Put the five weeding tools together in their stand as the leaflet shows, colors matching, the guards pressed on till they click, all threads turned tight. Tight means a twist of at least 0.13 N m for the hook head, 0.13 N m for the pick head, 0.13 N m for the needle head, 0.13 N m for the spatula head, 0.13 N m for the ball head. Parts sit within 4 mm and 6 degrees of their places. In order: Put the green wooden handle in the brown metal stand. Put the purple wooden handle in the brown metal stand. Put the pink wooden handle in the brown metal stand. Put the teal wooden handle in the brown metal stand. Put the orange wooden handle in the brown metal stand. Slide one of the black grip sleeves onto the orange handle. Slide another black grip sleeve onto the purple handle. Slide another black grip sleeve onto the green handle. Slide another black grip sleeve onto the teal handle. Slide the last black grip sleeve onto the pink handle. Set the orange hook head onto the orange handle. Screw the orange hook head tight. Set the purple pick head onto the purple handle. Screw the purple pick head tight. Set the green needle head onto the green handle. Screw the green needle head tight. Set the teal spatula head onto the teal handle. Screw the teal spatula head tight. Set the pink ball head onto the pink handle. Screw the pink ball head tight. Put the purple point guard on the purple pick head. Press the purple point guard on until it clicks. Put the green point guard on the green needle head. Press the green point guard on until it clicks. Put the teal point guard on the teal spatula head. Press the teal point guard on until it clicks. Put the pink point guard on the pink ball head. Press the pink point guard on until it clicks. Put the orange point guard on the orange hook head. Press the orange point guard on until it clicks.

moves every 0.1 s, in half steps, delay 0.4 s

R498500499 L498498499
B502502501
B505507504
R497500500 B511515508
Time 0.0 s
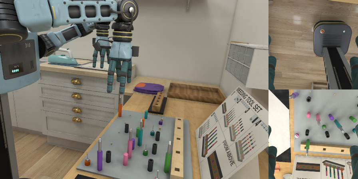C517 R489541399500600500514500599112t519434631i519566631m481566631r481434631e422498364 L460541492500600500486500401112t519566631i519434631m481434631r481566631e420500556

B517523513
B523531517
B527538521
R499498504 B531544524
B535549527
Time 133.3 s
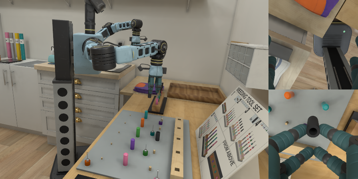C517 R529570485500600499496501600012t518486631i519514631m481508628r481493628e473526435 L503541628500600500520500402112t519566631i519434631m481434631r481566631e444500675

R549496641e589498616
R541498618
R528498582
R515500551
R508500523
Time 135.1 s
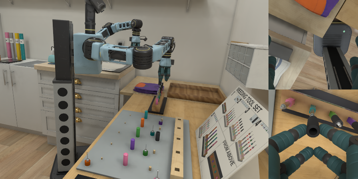C517 R548567534500600500493500600012t518486631i519514631m481508628r481493628e509528469 L503541628500600500520500402112t519566631i519434631m481434631r481566631e444500675

R498530496
R498530499
R498526499
R498524499
R498522499
R498520499
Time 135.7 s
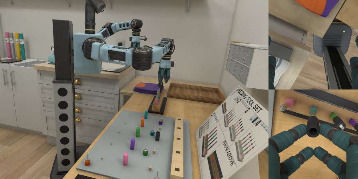C517 R548570533500600500493500600012t518486631i519514631m481508628r481493628e509529469 L503541628500600500520500402112t519566631i519434631m481434631r481566631e444500675

hold
hold
Rt500504499i500493498m500503501r500498501
Rt500503499i500496498m500505502r500495502
hold
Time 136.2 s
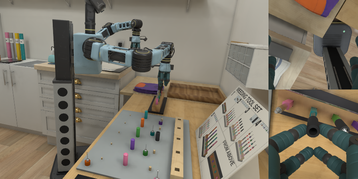C517 R548575533500600500493500600012t518486631i519514631m481508628r481493628e508531469 L503541628500600500520500402112t519566631i519434631m481434631r481566631e444500675

Rr500497501
R498502499i500494498m500501500r500499500
R498514499i500493498m500499500r500501500
R498528499
R498536499t500504499
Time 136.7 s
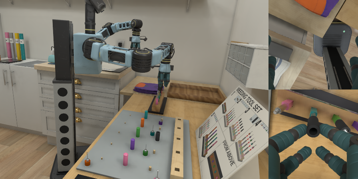C517 R548576533500600500493500600013t518486631i519515631m481512629r481489629e508531468 L503541628500600500520500402112t519566631i519434631m481434631r481566631e444500675

R498538499
R497534500
R498526499t500503499i500495499
R497516500t500501500i500498500
Rt500499500i500501500m500501500r500499500
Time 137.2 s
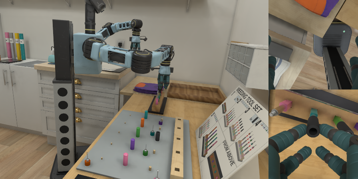C517 R548580533500600500493500600013t518485631i519515631m481511629r481490629e508533468 L503541628500600500520500402112t519566631i519434631m481434631r481566631e444500675

Rt500497500i500503500m500504500r500496500
R497498498t500495499i500505499m500506500r500494500
Rt500492500i500507500m500509501r500490501
Rt500494500i500505500m500508501r500491501
R498498499t500497500m500506501r500493501
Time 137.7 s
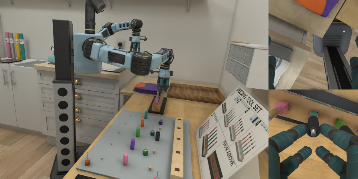C517 R548584533500600500493500600016t518484631i519516631m481511629r481489629e508535468 L503541628500600500520500402112t519566631i519434631m481434631r481566631e444500675

Rr500496501
Rm500502501
hold
R498494499
R496468495
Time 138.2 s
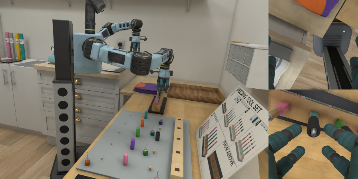C517 R548584533500600500493500600029t518477631i519523631m481522630r481478630e508535468 L503541628500600500520500402112t519566631i519434631m481434631r481566631e444500675

R497438483
R493420445500502500500
R489420403500506500500
R481444366500508500500e437472406
R479470342500510500500
R477498330499510502500
R476518328499510502500
